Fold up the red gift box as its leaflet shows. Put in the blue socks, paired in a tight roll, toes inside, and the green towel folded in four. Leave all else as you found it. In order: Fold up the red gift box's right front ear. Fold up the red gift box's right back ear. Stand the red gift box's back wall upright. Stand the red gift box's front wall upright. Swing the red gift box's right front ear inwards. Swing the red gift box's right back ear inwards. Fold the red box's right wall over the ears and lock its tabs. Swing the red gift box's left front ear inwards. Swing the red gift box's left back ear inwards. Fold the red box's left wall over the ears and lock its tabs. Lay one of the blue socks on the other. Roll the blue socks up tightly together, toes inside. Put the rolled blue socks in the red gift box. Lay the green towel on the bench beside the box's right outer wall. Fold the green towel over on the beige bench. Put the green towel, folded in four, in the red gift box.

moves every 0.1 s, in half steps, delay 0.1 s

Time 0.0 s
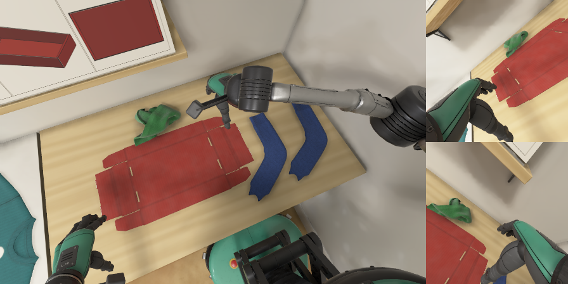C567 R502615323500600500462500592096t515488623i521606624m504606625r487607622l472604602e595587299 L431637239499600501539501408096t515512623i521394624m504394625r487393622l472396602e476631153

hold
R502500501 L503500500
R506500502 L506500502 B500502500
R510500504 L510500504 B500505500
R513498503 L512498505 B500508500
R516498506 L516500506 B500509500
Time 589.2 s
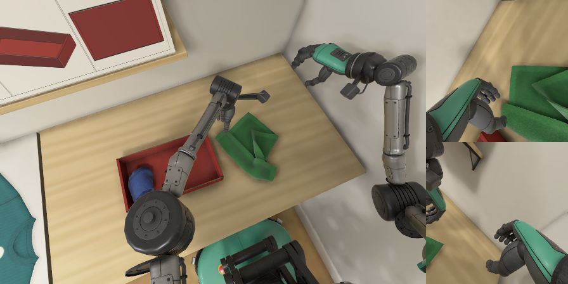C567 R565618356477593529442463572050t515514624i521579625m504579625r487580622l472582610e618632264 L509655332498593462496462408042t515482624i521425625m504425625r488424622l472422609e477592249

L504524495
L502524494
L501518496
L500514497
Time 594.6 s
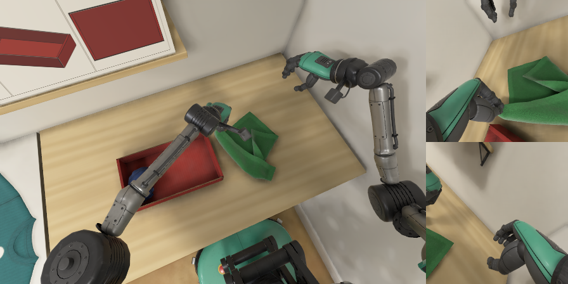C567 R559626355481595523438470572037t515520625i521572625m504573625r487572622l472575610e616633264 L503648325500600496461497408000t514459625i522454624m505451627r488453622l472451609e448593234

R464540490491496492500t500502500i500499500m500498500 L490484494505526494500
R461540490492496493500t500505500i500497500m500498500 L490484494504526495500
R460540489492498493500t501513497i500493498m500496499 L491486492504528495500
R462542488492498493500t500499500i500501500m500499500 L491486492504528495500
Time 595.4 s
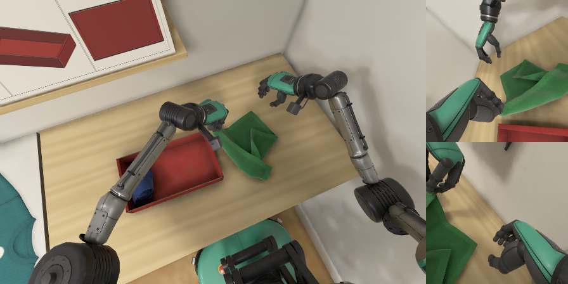C567 R544644350491599510432486572031t515524624i521570625m504570625r487572622l472573610e608634265 L500643322505600503429505429000t514459624i522454624m505451627r488453622l472451609e444594230

R461538487492498493500 L490488494504526495500
R461540487492498493500 L494490495503522497500
R461538487492498493500 L495490496503516497500
R470530489494498495500
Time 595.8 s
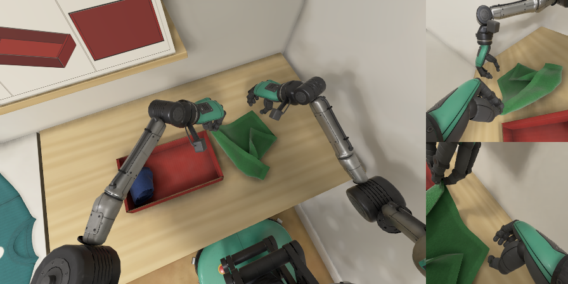C567 R536652348495600505430493571033t515523624i521571625m504570626r487572622l472573610e603635266 L498640321508600505418509443000t514459624i522454624m505451627r488453622l472451609e445595229

R478520492495498496500
R488510495
hold
hold
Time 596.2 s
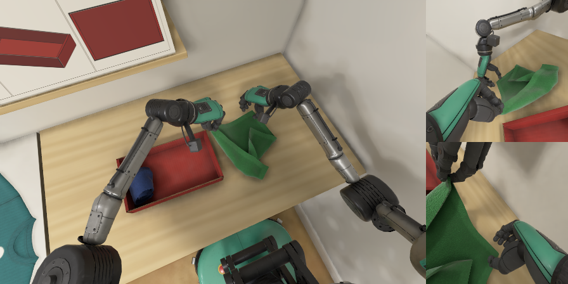C567 R531657346499600501429498571033t515523624i521571625m504570626r487572622l472573610e599634266 L498640321509599505416511446000t513459624i522454624m505451627r488453622l472451609e445596229

hold
R502500501500504500500
R505502504500508500500
R506506505500510500500
R507510504501512498500e492506491
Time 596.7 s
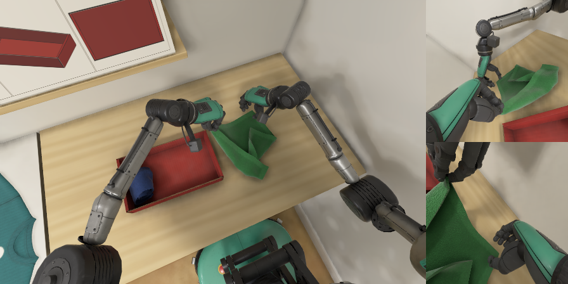C567 R531657346498600501431498573033t515523624i521571625m504570626r487572622l472573610e599635266 L498640321509599505416510446000t513459624i522454624m505451627r488453622l472451609e445596229

R507514504501514498500
R507516504501516498500
R507520504500516500500
R504522501498514499500
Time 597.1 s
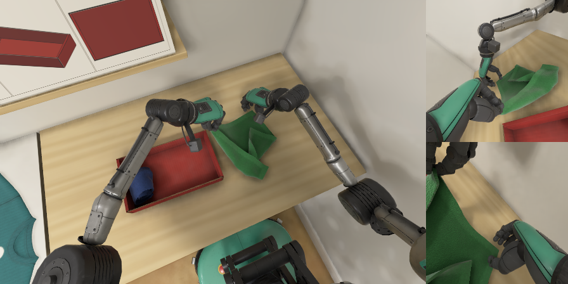C567 R533660347499600502439498579033t515523624i521571625m504570626r487572622l472573610e598636264 L498640321509599505416510446000t513459624i522454624m505451627r488453622l472451609e445596229

R504520501498510499500
R502516501498508499500
R500510500
R501508498498502499500
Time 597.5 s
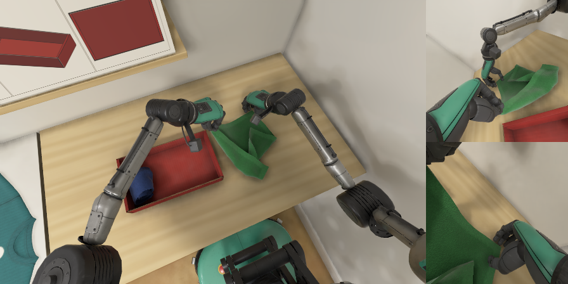C567 R533663348499600501445499584033t515523624i521571625m504570626r487572622l472573610e597637263 L498640321509599505416510446000t513459624i522454624m505451627r488453622l472451609e445596229

hold
Rt500500501
Rt500502501i500497500m500497500r500496500l500498500
Rt500504500i500495500m500495500r500494500l500496500
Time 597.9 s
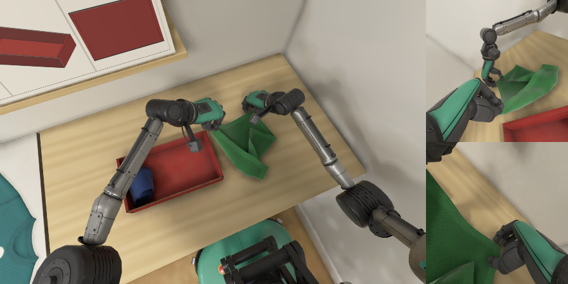C567 R533663348500600500446500584032t515523624i521571625m504570625r487571622l472573610e597637263 L498640321509599505416510446000t513459624i522454624m505451627r488453622l472451609e445596229

Rt500505500m500495500r500494500l500496500
Rt500505500i500495500m500494500r500494500l500495500
Rt500505500i500495500m500495500r500494500l500495500
Rt501500500i500495500m500494500r500494500l500494500
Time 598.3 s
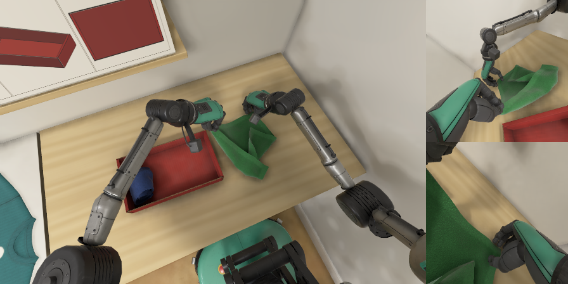C567 R533663348500600500446500584024t515525625i521565625m504564626r487564622l472568610e597637263 L498640321509599505416511446000t513459624i522454624m505451627r488453622l472451609e445596229

Ri500495500m500494500r500494499l500494500
Ri500495500m500494500r500494499l500494500
Ri500495500m500494500r500494500l500494500
Rt500501500i500494500m500494500r500495500l501494500
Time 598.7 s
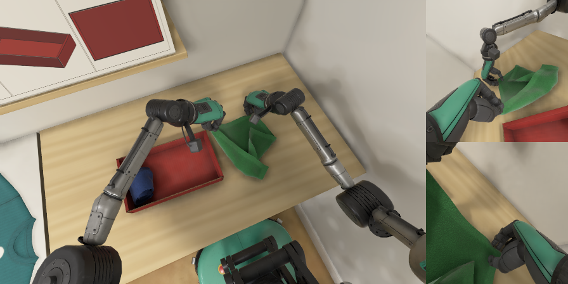C567 R533663348500600500446500584018t515524625i521558626m504556626r487556621l472560610e597637263 L498640321509599505416511446000t513459624i522454624m505451627r488453622l472451609e445596229

Ri500494500m500494500r500495500l501494499
Ri500494500m500494500r500495500l500494499
Ri500494499m500495499r500495500l500494500
Rt500505500i500496499m500499499
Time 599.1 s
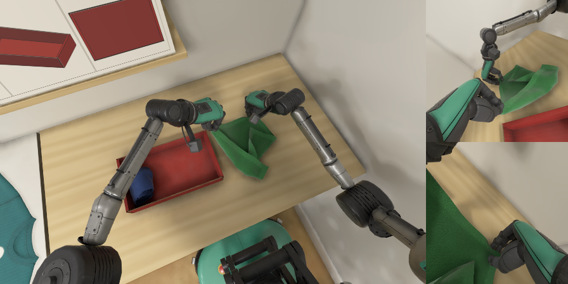C567 R533663348500600500446500584011t515524625i521552626m504549626r487550622l472552609e597637263 L498640321509599505416511446000t513459624i522454624m505451627r488453622l472451609e445596229

Rt501514497i499495498m500497498
Rt502523494i499492496m500496497
Rt503527491i499489495m500494497
Rt503524492
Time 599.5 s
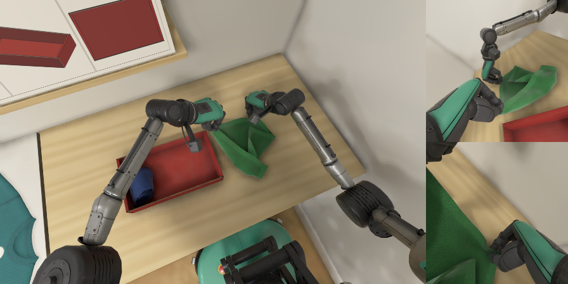C567 R533663348500600500446500584002t515530624i521547624m504547624r487547622l472549610e597637263 L498640321509599505416511446000t513459624i522454624m505451627r488453622l472451609e445596229

hold
Rt503523492m501493497
Rt503524492i497489495
R500506500m502493497
hold
Rt502524492i495489495
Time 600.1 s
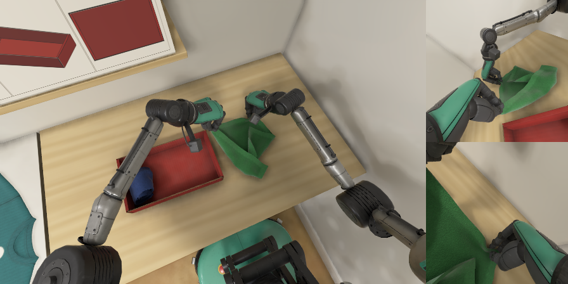C567 R533663348500600500446500584000t516532624i524547624m503547625r487547622l473549609e597637263 L498640321509599505416510446000t513459624i522454624m505451627r488453622l472451609e445596229

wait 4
Rt501525491
hold
hold
hold
R500500500
R500490500
R503480500502500501500
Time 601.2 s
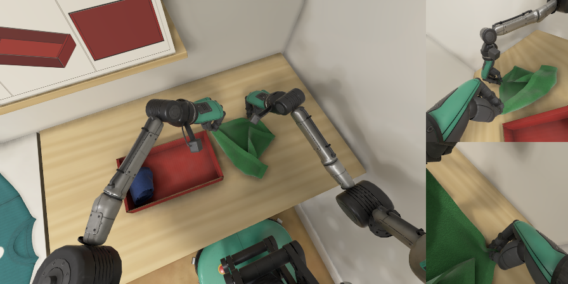C567 R533663348500600500446500584000t516532624i525546624m504548626r487547622l473549610e597636263 L498640321509599505416510446000t513459624i522454624m505451627r488453622l472451609e445596229

R504470501504502501500
R507466501506504502500
R508466499506504502500
R508472499505504504500
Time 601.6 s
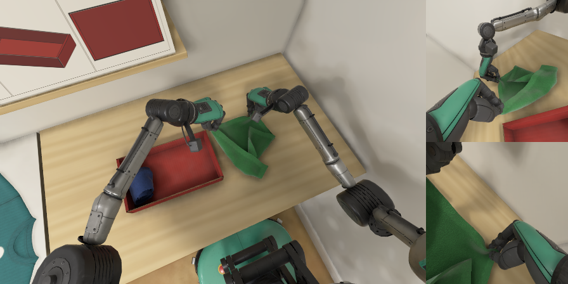C567 R534658348499600502447497585000t516533624i525546624m504548626r487547622l473549609e598636263 L498640321509599505416510446000t513459624i522454624m505451627r488453622l472451609e445596229

R507480501
hold
hold
hold
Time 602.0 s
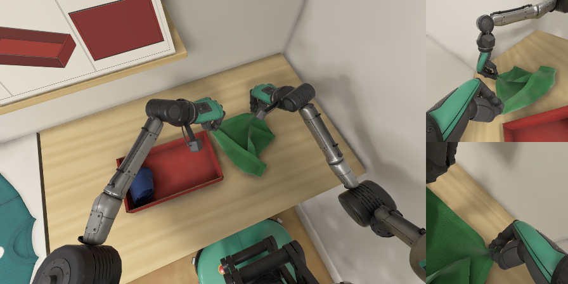C567 R535654348497600504449495586000t516533624i525546624m504548626r487547622l473549609e599636263 L498640321509599505416510446000t513459624i522454624m505451627r488453622l472451609e445596229

hold
R503492500502500501500 L502494501
R510484501504502501500 L505486504501500498500
R516474503506502502500 L508478507503498497500
R519468503506502502500 L509476508504498495500
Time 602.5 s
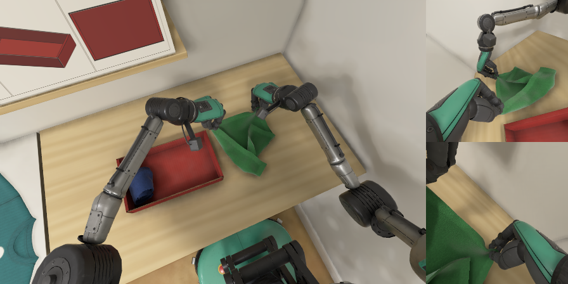C567 R537652348497600506449493586000t516533624i525547624m504548626r487547622l473549609e599637263 L498638322510599506417511446000t513459624i522454624m505451627r488453622l472451609e445595230

R519464503505502504500 L508474509504498495500
R519464503505504504500 L508472509504498495500
R519464503506504502500 L508470509502498494500
R519464503506502502500 L509472508502498494500
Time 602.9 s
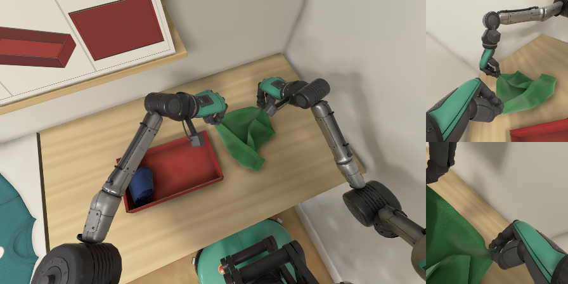C567 R540645349494599510451488587000t516533624i525547625m504548626r487547622l473549609e602636263 L500633324513599509418515445000t513459624i522454624m505451627r488453622l472451609e445595230

R519464503506502502500 L509474508504498495500e497488503
R519464503506502502500 L509472508504498495500
R516464503506502502500 L506472508504498495500
R516462503505502504500 L506472508504498495500
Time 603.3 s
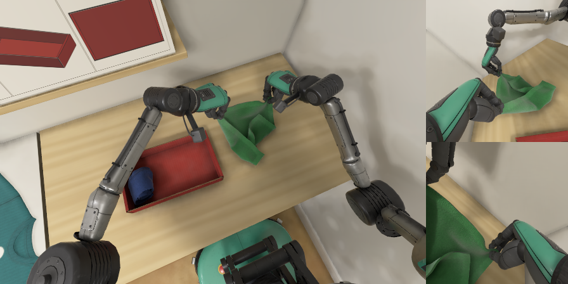C567 R544638350493599514453484587000t516533624i525547625m504549626r487547622l473549610e604636263 L502627325516598511419520444000t513459624i522454624m505451627r488453622l472451609e445593231

R516462503505502504500 L506474505504496495500
R517462502506504502500 L508472507502496494500
R517464502507504504500 L506470505504496495500
R514464502507504504500 L508470507504498495500
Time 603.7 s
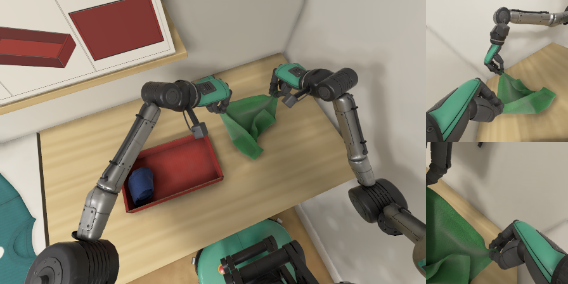C567 R547630350491598518455479587000t516533624i525547625m504549626r487547622l473549610e605635265 L503622327519597513421524443000t513459624i522454624m505451627r488453622l472451609e445592231

R513464501506502502500 L505472507504496495500
R514462502506502502500 L508472507
R516462500506502502500 L506472505504496495500
R516462500506504502500 L506470505
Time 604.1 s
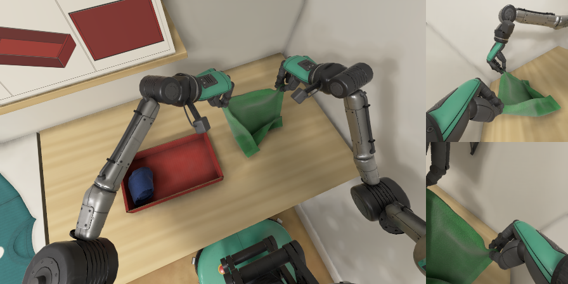C567 R550623351489597523457475587000t516533624i525547625m504549626r487547622l473549609e606634265 L505616328521596516423527442000t514459624i522454624m505451627r488453622l472451609e445590232

R513462501506504502500 L505472504504496495500
R513462501506504502500 L506470505504498495500
R513462501506502502500 L506472505504496495500
R513462501506502502500 L505470507504496495500
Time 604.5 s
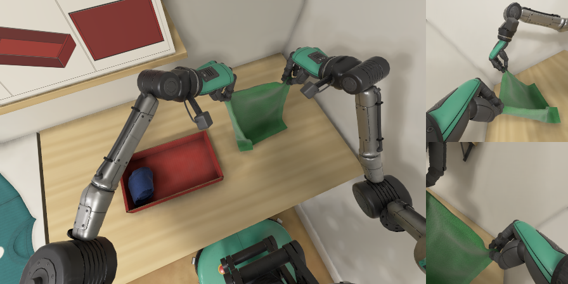C567 R553615351488595527460470587000t516533624i525547625m504549626r487547622l473549609e607633267 L506610330524595519425531441000t513459624i522454624m505451627r488453622l472451609e445589232

R513462501506502502500 L505470504504496495500e499486502
R513460501506504502500 L505470504502498494500e499484502
R511460499507504504500 L505470504504498495500e499488502
R511464499506504502500 L505474504503496497500
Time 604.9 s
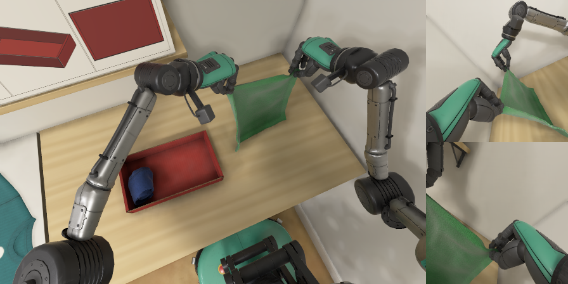C567 R555607351487594531462466586000t516533624i525547625m504549626r487547622l473549609e607631269 L507604331527594522428535440000t513459624i522454624m505451627r488453622l472451609e445587232

R508470499504502501500 L503476503503496497500
R506478500503502503500 L502482501
R503488500502500501500 L500490500501500498500
hold
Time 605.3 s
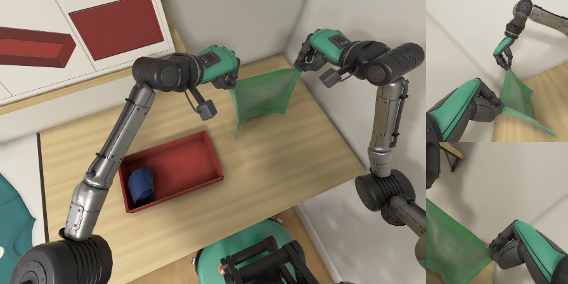C567 R557602351485593535464462586000t516533624i525547625m504549626r487547622l473549609e607630270 L508600331528593524430537439000t513459624i522454624m505451627r488453622l472451609e445585232

L500500500
hold
hold
hold
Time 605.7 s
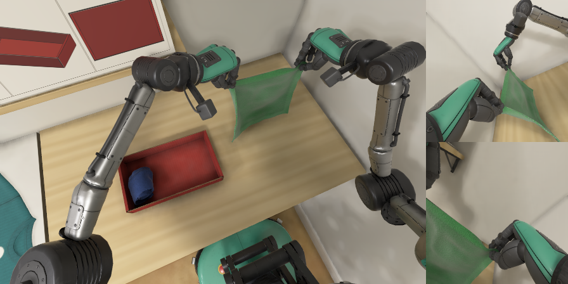C567 R557601351485593534464463585000t516533624i525547625m504549626r487547622l473549609e607630271 L508600331528593524430537439000t513459624i522454624m505451627r488453622l472451609e445585233

hold
hold
hold
hold
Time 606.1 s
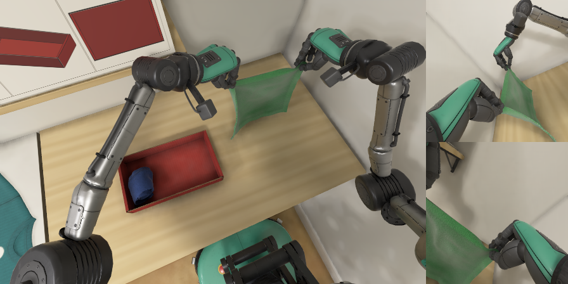C567 R557601351485593534464463585000t516533624i525547625m504549626r487547622l473549609e607630271 L508600331528593524430537439000t513459624i522454624m505451627r488453622l472451609e445585233

hold
hold
hold
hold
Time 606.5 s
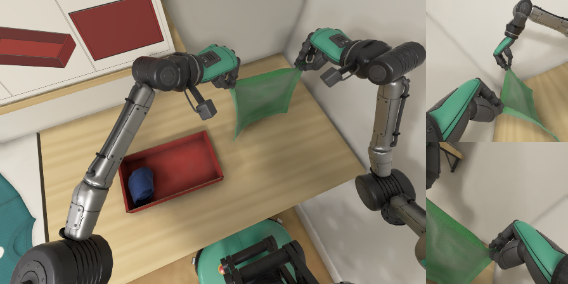C567 R557601351485593534464463585000t516533624i525547625m504549626r487547622l473549609e607630271 L508600331528593524430537439000t513459624i522454624m505451627r488453622l472451609e445585233

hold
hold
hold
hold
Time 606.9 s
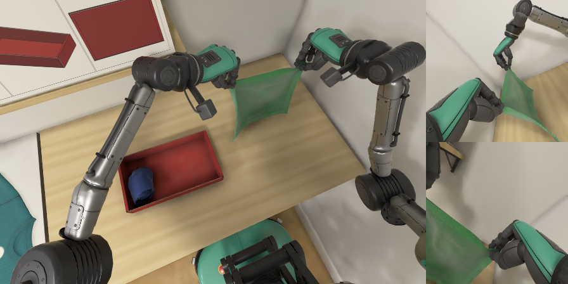C567 R557601351485593534464463585000t516533624i525547625m504549626r487547622l473549609e607630271 L508600331528593524430537439000t513459624i522454624m505451627r488453622l472451609e445585233

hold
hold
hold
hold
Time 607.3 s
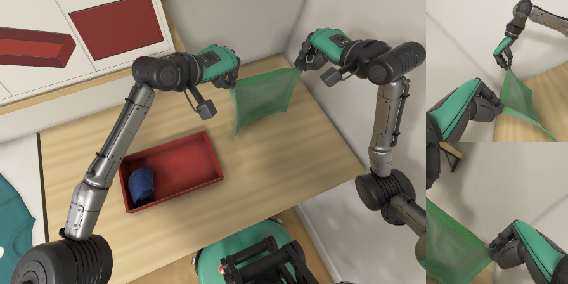C567 R557601351485593534464463585000t516533624i525547625m504549626r487547622l473549609e607630271 L508600331528593524430537439000t513459624i522454624m505451627r488453622l472451609e445585233

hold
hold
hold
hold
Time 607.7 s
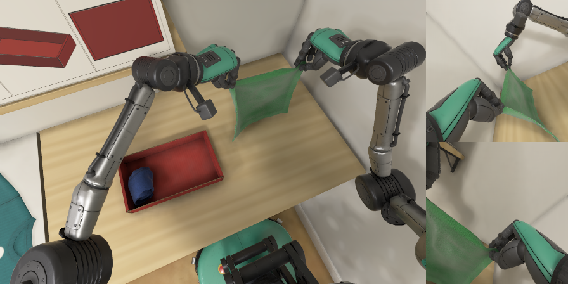C567 R557601351485593534464463585000t516533624i525547625m504549626r487547622l473549609e607630271 L508600331528593524430537439000t513459624i522454624m505451627r488453622l472451609e445585233

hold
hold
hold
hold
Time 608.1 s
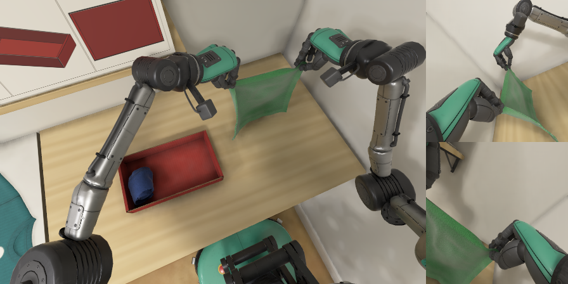C567 R557601351485593534464463585000t516533624i525547625m504549626r487547622l473549609e607630271 L508600331528593524430537439000t513459624i522454624m505451627r488453622l472451609e445585233

R501506496 L503506497500502500500
R504514493498500499500 L504514493499504502500
R506524487496500499500 L506526487499508502500
R507528483496500499500 L507530483499510502500
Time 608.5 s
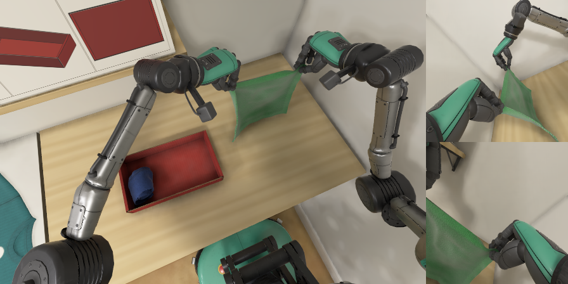C567 R557603351486593534464463586000t516533624i525547625m504549626r487547622l473549610e608631270 L508602331528593523428536441000t513459624i522454624m505451627r488453622l472451609e445586232

R508530478494502498500 L508530478499512502500
R510526477494502498500 L508526475499512502500
R512522474493502496500 L511524472497512503500
R514520469493502496500 L514522469497514503500
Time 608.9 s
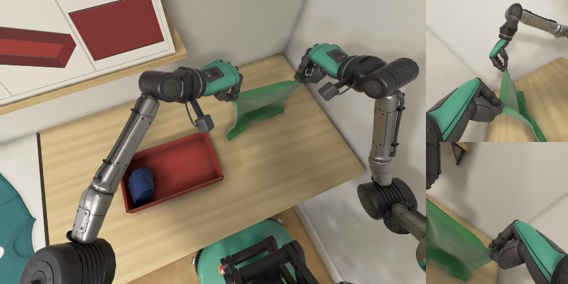C567 R559609346487595530464467587000t516533624i525547625m504549626r487547622l473549609e610633266 L510608326529594520423535446000t513459624i522454624m505451627r488453622l472451609e444590231

R513518467491502498500 L513518467499514502500
R513520467491504498500 L513518467499514502500
R513520467493504496500 L513520467499514502500
R512520468493502496500 L513520467497514503500e495504493
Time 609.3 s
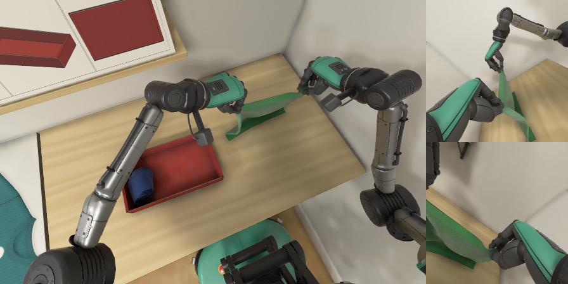C567 R562614339490596525465473590000t516533624i525547625m504549626r487547622l473549609e612636262 L513612319529594516418533454000t513459624i522454624m505451627r488453622l472451609e443592229

R514522469491502498500 L512522468497512503500e494504492
R512522471491502498500 L514522469497512503500e495506493
R512522471491502498500 L514524469497512503500e497510492
R512524471493502496500 L512524471499512504500
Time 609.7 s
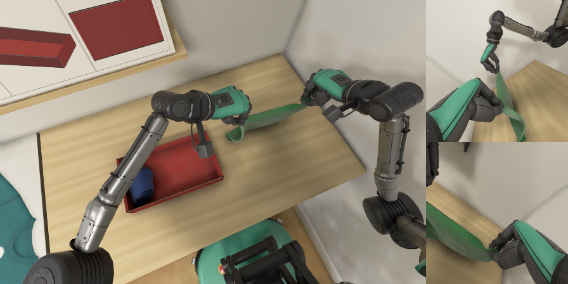C567 R565618333492598520466478591000t516533624i525547625m504549626r487547622l473549609e614638257 L516617313528595512413531460000t513459624i522454624m505451627r488453622l472451609e442594228

R512524471493504496500 L512524471499510504500
R511526472493504496500 L512526471497510503500
R511526472491502498500 L511526472497510503500
R511528475491502498500 L510528474497510503500
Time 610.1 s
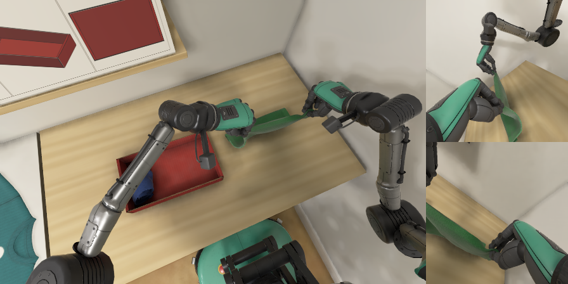C567 R567624327495599516468483593000t516533624i525547625m504549626r487547622l473549609e617640252 L518622307526596509410528467000t513459624i522454624m505451627r488453622l472451609e442596226

R510528477491502498500 L511528475499510504500
R510530477493502496500 L511530475500508503500
R508528478493502496500 L510528479500508503500
R507526483494502498500 L509526481499506502500
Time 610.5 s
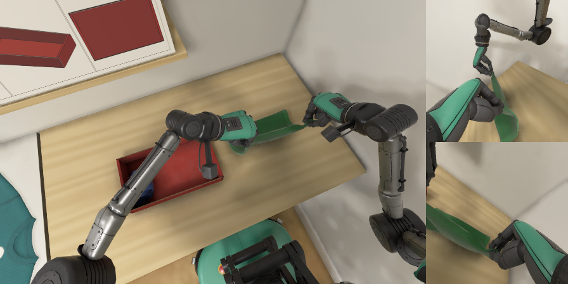C567 R569630322497599510469489594000t516533624i525547625m504548626r487547622l473549609e618641247 L520628302525597507407526472000t513459624i522454624m505451627r488453622l472451609e442598225

R505520486494502498500 L506520484497506503500
R504516490496500499500 L504516490
R502508494 L501508496
hold
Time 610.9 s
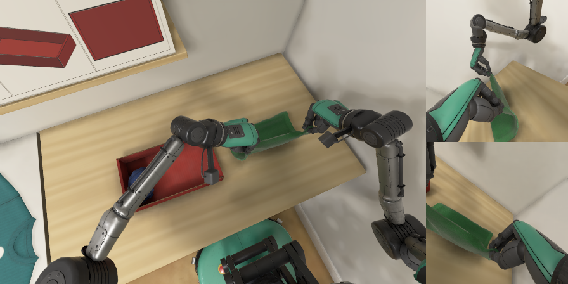C567 R570634320498600507469493595000t516533624i525546624m504548626r487547622l473549609e620642243 L521633299523597505406524475000t513459624i522454624m505451627r488453622l472451609e442600224

hold
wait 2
R500494500 L501492498
R501486498 L501486496
R501478496 L504478493
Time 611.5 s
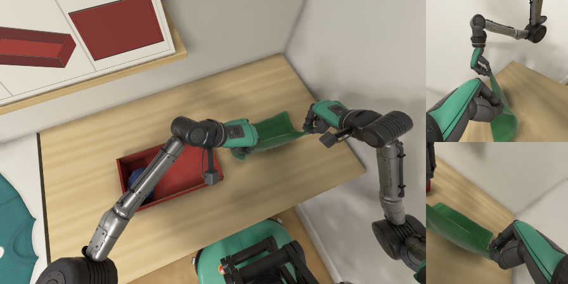C567 R570634320498600507469493595000t516533624i525546624m504548626r487547622l473549609e620642243 L521632299523597505406524475000t513459624i522454624m505451627r488453622l472451609e442600224

R502472494 L504472490e493484499
R502468494 L504470490e492482501
R504470493 L504470493
R502472494 L504472493
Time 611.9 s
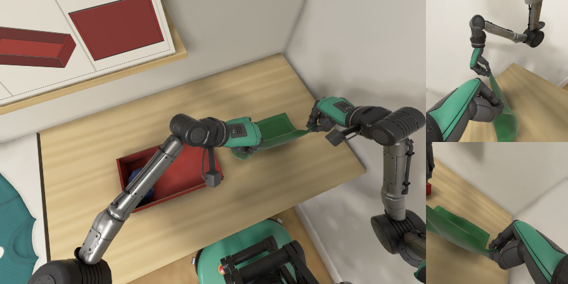C567 R571628318498600507469493595000t516533624i525546624m504548626r487547622l473549609e619641246 L522627297523597506406524475000t513459624i522454624m505451627r488453622l472451609e441597224

R501474496 L504474493
R501478496 L502480494
R501486496 L501486496
R501492498 L500492497
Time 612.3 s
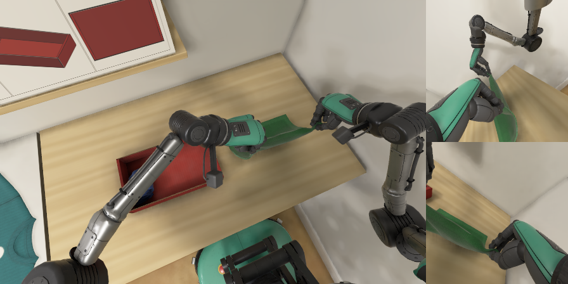C567 R571623317498600507469493595000t516533624i525546624m504548626r487547622l473549609e618640250 L523622296523597506406524475000t513459624i522454624m505451627r488453622l472451609e440596224

hold
hold
hold
hold
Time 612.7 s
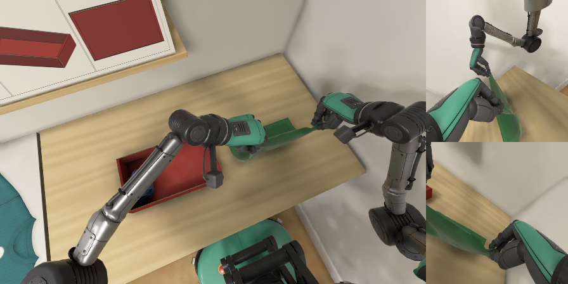C567 R571623317498600507469493595000t516533624i525546624m504548626r487547622l473549609e618640250 L523621296523597505406524475000t513459624i522454624m505451627r488453622l472451609e440595224

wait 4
R501508496 L504506495
R504516493497500500500 L505516491
R507528492 L505528491
R505534494496500499500 L505536494
R505540497 L505540497
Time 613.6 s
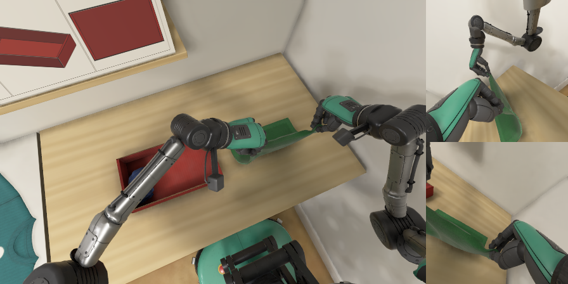C567 R572626316498600506469494595000t516533624i525546624m504548626r487547622l473549609e619641247 L523624295523597505406524475000t513459624i522454624m505451627r488453622l472451609e440597223

R503540503498500499500 L506538500
R502540510 L502538507502502501500
R500538516503498500500 L498536514502504501500
R496532520504496501500 L496530523500504500500
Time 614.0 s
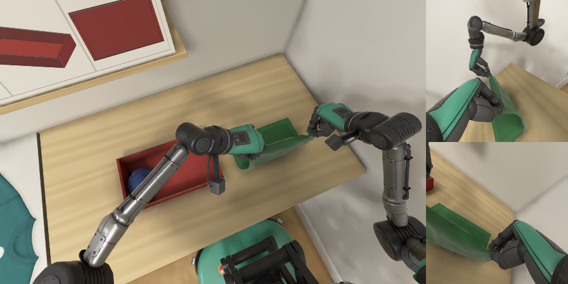C567 R573634317499600504469496595000t516533624i525546624m504548626r487547622l473549609e621642242 L524633295523597505406524475000t513459624i522454624m505451627r488453622l472451609e441600223

R493524526 L493522529500506500500e517502517
R491514532504498501500 L491516535502506501500
R491512535504498501500 L490512539500506503500
R491514535504498501500 L490514539500506503500
